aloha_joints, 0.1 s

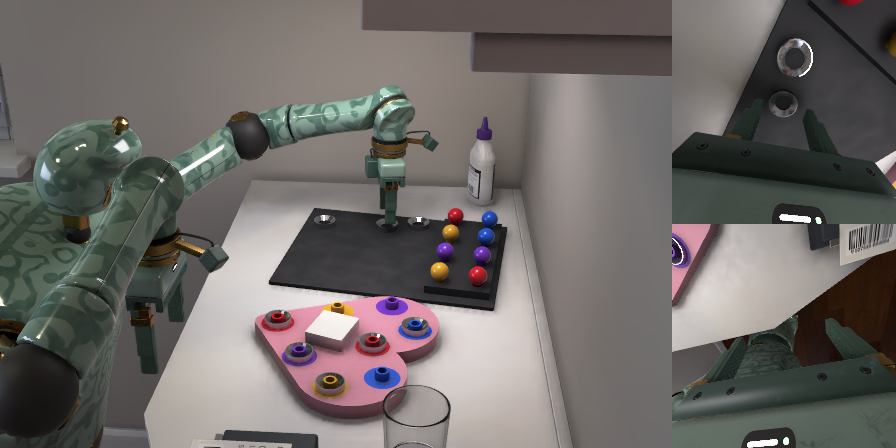R joints 155 48 -81 123 -91 133 -145, 369 -184 160, 0 0 -100, 0 -100 0, 110. L joints 137 56 -102 66 -128 130 -25, 621 467 48, -1 0 -100, 21 -98 -1, 57. Torso joints 100. Base. Camera 713 -1133 808, -11 89 -44, 99 12 -1
[2.393, 0.971, -1.788, 1.144, -2.232, 2.267, -0.441, 0.52, 2.710, 0.832, -1.411, 2.148, -1.592, 2.326, -2.522, 1.00, 0.100, 0.000, 0.000, 0.000]

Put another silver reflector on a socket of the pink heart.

[2.351, 0.990, -1.766, 1.178, -2.226, 2.220, -0.396, 0.52, 2.710, 0.832, -1.411, 2.148, -1.592, 2.326, -2.522, 1.00, 0.100, 0.000, 0.000, 0.000]
